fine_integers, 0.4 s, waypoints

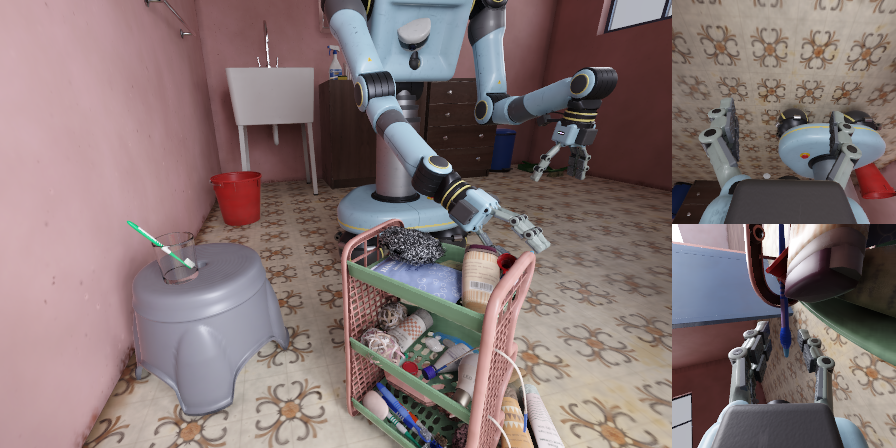R 758 -81 361, 81 38 -46, -35 -32 -88, 36. L 481 241 411, -18 0 -98, 0 -100 0, 104. Camera 1143 -490 599, -92 19 -35, 22 98 -3
75756,-8083,36075,-18830,10156,-7797,3610,48127,24123,41109,31277,-6,-2806,10400

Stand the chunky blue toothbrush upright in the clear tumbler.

75801,-8104,36080,-18836,10165,-7791,10,48132,24104,41118,31276,-7,-2806,10400
